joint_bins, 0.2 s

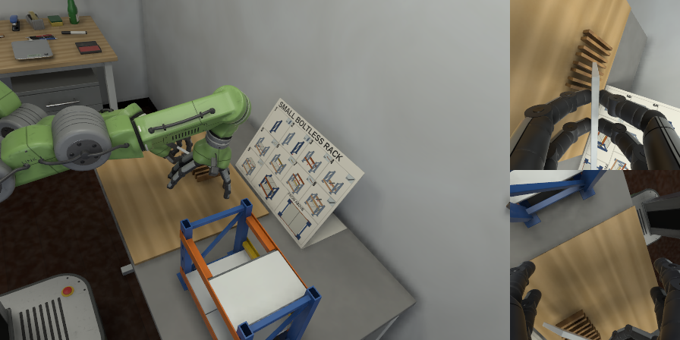R joints 5 16 73 13 121 152 -43, 549 -218 214, -22 10 -97, -89 40 24, 126, tips 18 -74 146, 18 74 147, -18 74 147, -18 -74 147. L joints -41 11 22 81 105 111 21, 579 -24 178, 63 28 -72, 66 30 69, 1, tips 18 8 146, 18 -9 146, -18 -9 146, -18 9 146. Torso joints 776. Base. Camera 252 -826 872, 46 60 -65, 85 -51 13

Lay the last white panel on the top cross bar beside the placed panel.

127 131 124 127 129 127 127 254 128 128 128 128 128 128 128 128 128 128 128 128 119 110 124 146 137 92 133 0 128 128 128 128 128 128 128 128 128 128 128 128 128 128 128 128
